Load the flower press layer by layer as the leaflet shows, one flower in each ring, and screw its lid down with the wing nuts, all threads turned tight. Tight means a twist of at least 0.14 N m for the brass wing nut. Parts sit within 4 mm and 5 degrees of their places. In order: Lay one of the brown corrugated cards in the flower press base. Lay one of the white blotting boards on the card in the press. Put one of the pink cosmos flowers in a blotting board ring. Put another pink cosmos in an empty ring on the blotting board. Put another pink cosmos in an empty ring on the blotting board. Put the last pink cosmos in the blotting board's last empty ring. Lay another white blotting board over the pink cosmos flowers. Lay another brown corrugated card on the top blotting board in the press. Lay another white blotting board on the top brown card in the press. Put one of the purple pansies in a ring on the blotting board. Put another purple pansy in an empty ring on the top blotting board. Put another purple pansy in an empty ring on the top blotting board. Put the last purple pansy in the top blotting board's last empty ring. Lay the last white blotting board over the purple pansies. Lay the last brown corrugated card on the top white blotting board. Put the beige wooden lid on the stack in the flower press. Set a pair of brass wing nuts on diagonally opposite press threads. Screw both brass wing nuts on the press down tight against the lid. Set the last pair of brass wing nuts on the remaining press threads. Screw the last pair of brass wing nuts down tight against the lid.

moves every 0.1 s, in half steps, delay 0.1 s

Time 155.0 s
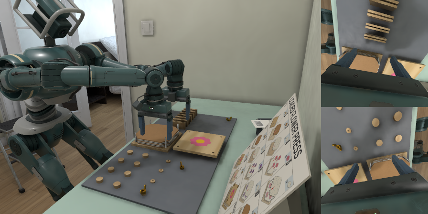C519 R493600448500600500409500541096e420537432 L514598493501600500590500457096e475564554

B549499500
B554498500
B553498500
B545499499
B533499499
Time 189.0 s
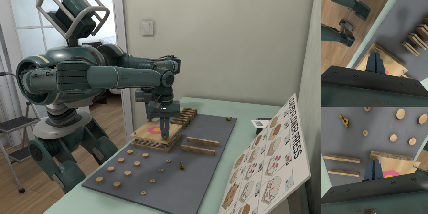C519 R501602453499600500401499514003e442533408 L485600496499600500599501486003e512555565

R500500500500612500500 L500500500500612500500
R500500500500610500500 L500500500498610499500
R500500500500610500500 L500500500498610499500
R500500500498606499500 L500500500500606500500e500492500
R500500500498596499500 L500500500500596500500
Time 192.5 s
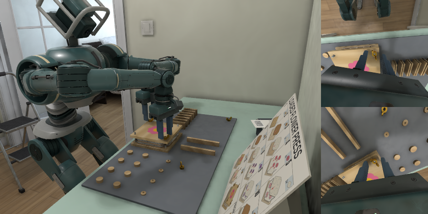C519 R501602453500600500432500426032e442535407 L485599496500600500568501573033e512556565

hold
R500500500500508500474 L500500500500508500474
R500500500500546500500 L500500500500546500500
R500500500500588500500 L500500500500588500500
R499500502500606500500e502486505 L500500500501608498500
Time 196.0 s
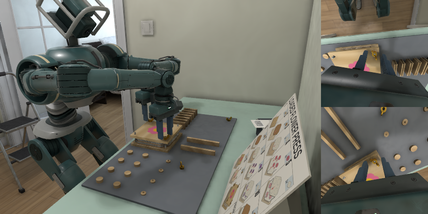C519 R501602453500600500432500427039e442535407 L485600496500600500568500573039e512555565

R500500500500500500487 L500500500500500500487
hold
hold
hold
R500500500500508500474 L500500500500508500474
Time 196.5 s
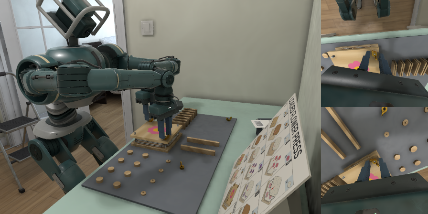C519 R501602453500600500432500426026e442535407 L485600496500600500568500573026e512556565

R500500500500546500500 L500500500500546500500
R500500500500588500500 L500500500500588500500
R500500500500606500500 L500500500500608500500
R500500500500610500500e500486504 L500500500500610500500
R500500500500612500500 L500500500500610500500
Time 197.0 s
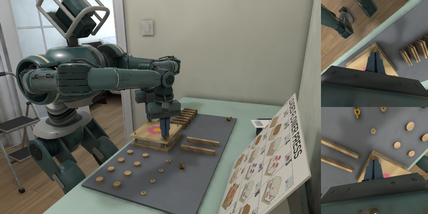C519 R501602453499600500402499482003e442534407 L485600496500600500599500517003e512555565

R500500500500610500500 L500500500500610500500e501492503
R500500500501610498500 L500500500500610500500
R500500500500610500500 L500500500500610500500
R500500500500610500500 L500500500500610500500
R500500500500610500500 L500500500500610500500
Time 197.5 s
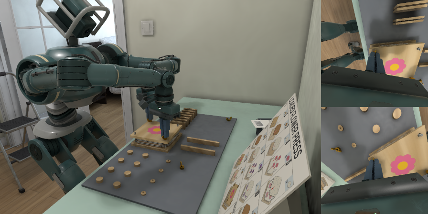C519 R501602453499600500435499576003e442531408 L485600496499600500564500423003e512554565

R500500500500602500500e500482506 L500500500500602500500
R500500500498588499500 L500500500500588500500
R500500500498562499500 L500500500498562499500
R500500500500534500500 L500500500498534499500
R500500500500514500500 L500500500500514500500
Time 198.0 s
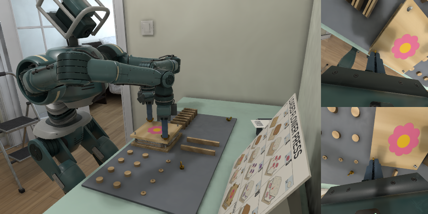C519 R501602453499600500507500600003e442527409 L485600496500600500493500400003e512554565

hold
hold
R500500500500500500511 L500500500500500500511
hold
hold
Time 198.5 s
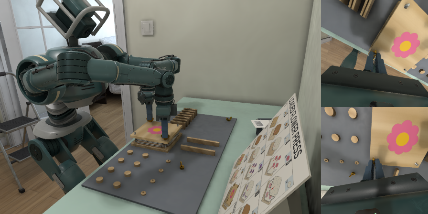C519 R501602453499600500511500599011e442527409 L485600496499600500489500401012e513554565

hold
R500500500500492500525 L500500500500492500525
R500500500500454500500 L500500500500454500500e501494503
R500500500500412500500 L500500500500412500500
R500500500500394500500 L500500500500394500500
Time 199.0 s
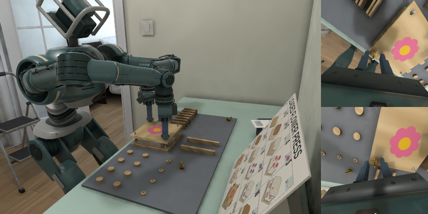C519 R501602453499600500487500599036e442528409 L485600496499600500513500401036e513554565

R500500500500390500500 L500500500500390500500
R500500500500388500500 L500500500500390500500
R500500500500390500500 L500500500500390500500e500502500
R500500500500390500500 L500500500500390500500
R500500500500390500500e499508497 L500500500500388500500
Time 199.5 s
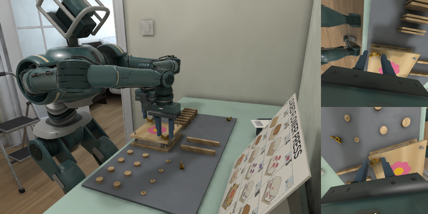C519 R501602453500600500408500539039e442532408 L485600496500600500592500461039e512555565

R500500500500390500500 L500500500499388502500e499500497
R500500500500390500500 L500500500499390502500
R500500500499390502500 L500500500500390500500
R500500500499396502500e502504501 L500500500502398501500
R500500500500436500500 L500500500500436500500
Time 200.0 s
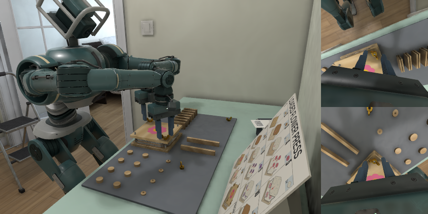C519 R501602453500600500420500440039e442535407 L485600496500600500580500560039e512555565

R500500500500478500500 L500500500500478500500
hold
R500500500500500500487 L500500500500500500487
hold
hold
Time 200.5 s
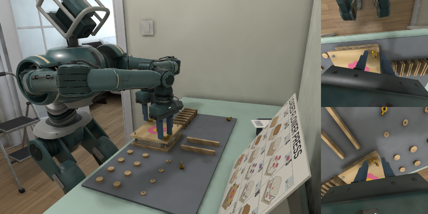C519 R501602453500600500433500426034e442535407 L485600496500600500568500574032e512556565

hold
R500500500500508500474 L500500500500508500474
R500500500500548500500 L500500500500548500500
R500500500500588500500 L500500500500588500500
R500500500500606500500 L500502500500606500500
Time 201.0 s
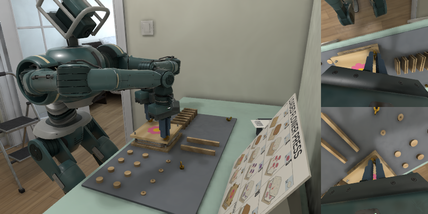C519 R501602453500600500417500445005e442535407 L485600496500600500584500555005e512556565

R500500500500610500500e500488504 L500502500500610500500e499490502
R500500500500612500500 L500502500500612500500
R500500500500606500500 L500502500500606500500
R500500500500580500500 L500502500500580500500
R500500500500552500500 L500502500500552500500
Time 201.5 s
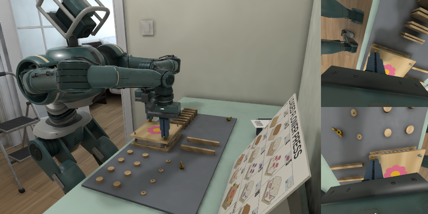C519 R501602453499600500408499539003e442532408 L485600496500600500592500461003e512554565

R500500500500526500500 L500502500500526500500
hold
hold
R502500501500494500500 L498502499500494500500
R502500501500486500511 L498502499500486500511
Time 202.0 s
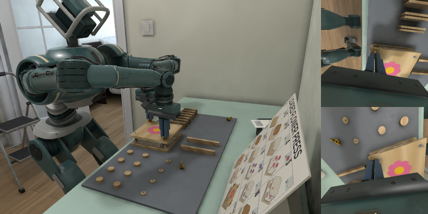C519 R500602453499600500414499552004e442532408 L485600496500600500585500448004e512554565

R502500501501490498500 L500502500500490500500
hold
R500500500500500500500
R501498498500500500504 L504494502500500500504
R505486489500494500500 L522472505500504500500
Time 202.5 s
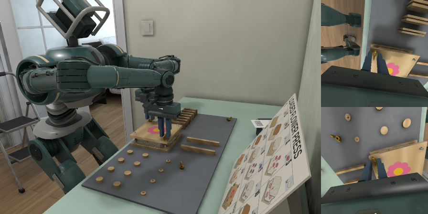C519 R501602453500600500411500546019e442532408 L485600496500600500588500453019e512554565

R509472478500488500500 L547454511500510500500
R516478461500478500500 L577466519500516500500
R521494448500470500500 L596488525500518500500
R524508443500468500500 L604500526500518500500
R523512445500468500500 L606500526500520500500
